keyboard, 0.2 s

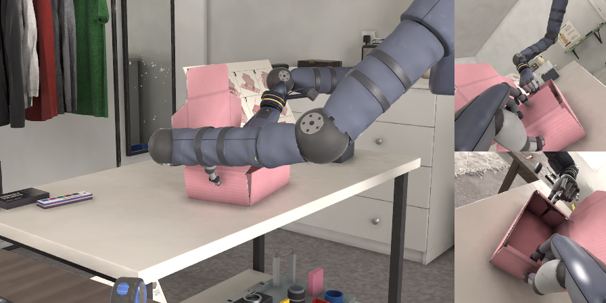R 95 364 1617, -2 100 -1, -50 -2 -86, 0, tips 15 40 123, 17 57 123, 7 46 60, -10 43 56, -22 42 51. L -9 330 1403, 29 77 57, -35 64 -68, 37, tips 15 -12 125, 15 -85 125, 7 -44 74, -10 -40 66, -21 -39 59. Base. Camera 413, 0 21 98, 100 0 0

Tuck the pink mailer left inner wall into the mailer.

L> x1 index 0 1 -1
